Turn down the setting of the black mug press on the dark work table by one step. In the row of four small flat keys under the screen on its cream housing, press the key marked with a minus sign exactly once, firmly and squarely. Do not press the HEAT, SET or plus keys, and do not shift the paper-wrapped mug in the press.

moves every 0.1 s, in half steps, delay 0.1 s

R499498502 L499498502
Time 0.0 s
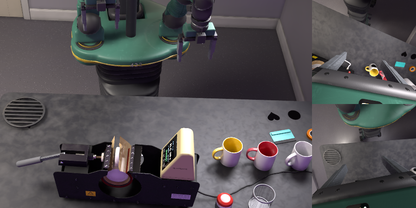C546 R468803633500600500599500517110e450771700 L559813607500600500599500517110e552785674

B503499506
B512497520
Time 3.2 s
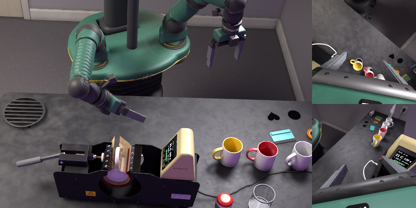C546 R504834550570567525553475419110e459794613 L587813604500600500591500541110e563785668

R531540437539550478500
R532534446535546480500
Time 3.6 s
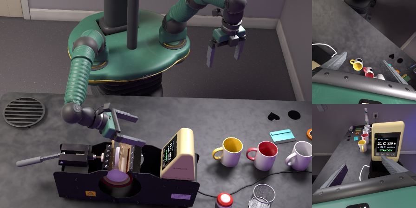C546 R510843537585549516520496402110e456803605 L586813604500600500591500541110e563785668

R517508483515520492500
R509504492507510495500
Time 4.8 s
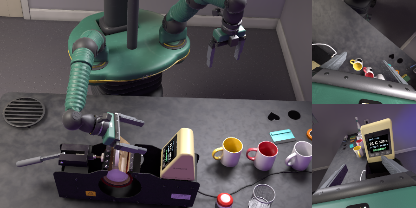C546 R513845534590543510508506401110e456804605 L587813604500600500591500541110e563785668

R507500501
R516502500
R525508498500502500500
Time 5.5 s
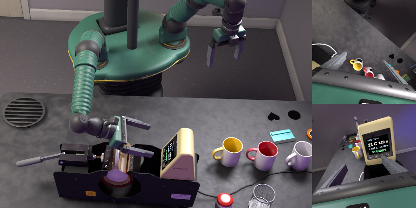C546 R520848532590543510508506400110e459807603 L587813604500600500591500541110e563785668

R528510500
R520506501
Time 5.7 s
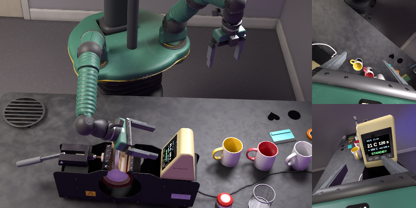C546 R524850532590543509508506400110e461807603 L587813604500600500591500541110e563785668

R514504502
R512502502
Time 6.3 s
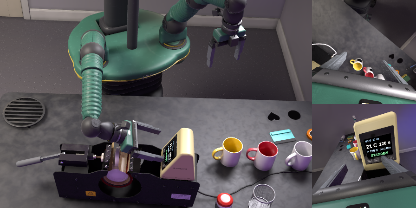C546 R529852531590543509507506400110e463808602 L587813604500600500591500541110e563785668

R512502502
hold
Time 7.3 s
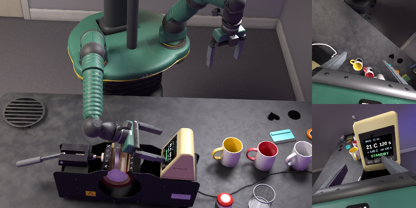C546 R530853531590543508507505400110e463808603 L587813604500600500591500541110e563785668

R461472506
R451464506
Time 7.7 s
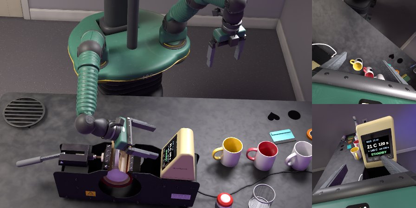C546 R522848532590543509507506400110e460806604 L587813605500600500591500541110e563785668

R444446508
R450448507
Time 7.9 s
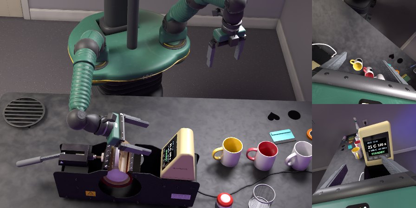C546 R516843532590543508507506400110e457805604 L587813604500600500591500541110e563785668

R458454507
R469462506
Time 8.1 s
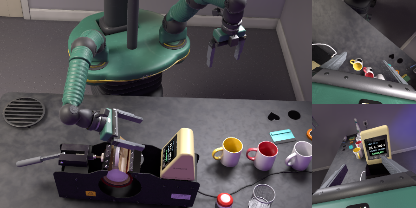C546 R510837532590543508507506400110e454804605 L586813605500600500591500541110e563785668

R481474505
R491484505
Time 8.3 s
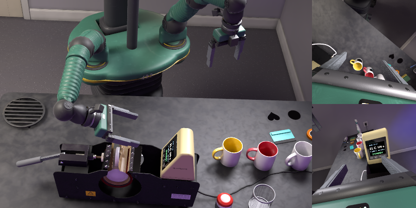C546 R506834533590544508507506400110e452804605 L586813604500600500591500541110e563785668

R497492503
hold
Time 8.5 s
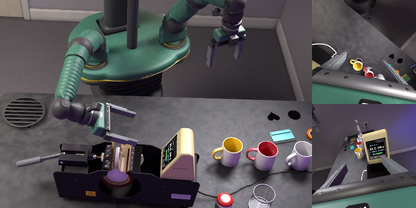C546 R505832533590543509507506400110e452804605 L586813604500600500591500541110e563785668

hold
hold
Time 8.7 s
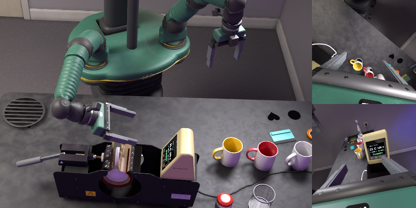C546 R505832533590543509507506400110e452804605 L586813604500600500591500541110e563785668

hold
hold
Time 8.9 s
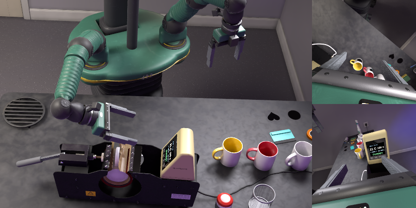C546 R505832533590543509507506400110e452804605 L586813604500600500591500541110e563785668

hold
hold
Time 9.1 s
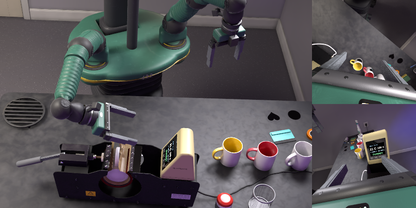C546 R505832533590543509507506400110e452804605 L586813604500600500591500541110e563785668

hold
hold
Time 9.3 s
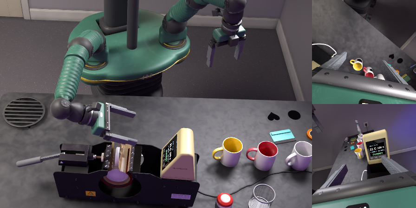C546 R505832533590543509507506400110e452804605 L586813604500600500591500541110e563785668

done
